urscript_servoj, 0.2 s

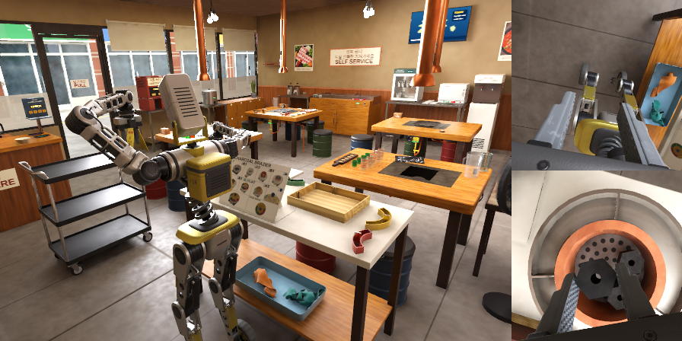R joints 81 63 -72 57 96 -107 -125, 448 -482 198, -16 26 -95, 86 51 0, 40. L joints -25 144 67 105 142 -97 61, 313 140 456, 0 0 -100, 0 -100 0, 46. Torso joints 475. Base. Camera -1083 805 798, 64 -69 -33, -74 -67 -3
servoj([1.4085, 1.1060, -1.2585, 0.9940, 1.6706, -1.8596, -2.1904]) # right
rq_move(163) # right
servoj([-0.4447, 2.5083, 1.1710, 1.8306, 2.4847, -1.6932, 1.0727]) # left
rq_move(149) # left
set_torso([0.475])
set_base([0.000, 0.000, 0.0000])

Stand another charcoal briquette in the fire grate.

servoj([1.3357, 1.1056, -1.2447, 0.9961, 1.7508, -1.8599, -2.1834]) # right
rq_move(186) # right
set_base([0.000, 0.000, -0.0002])
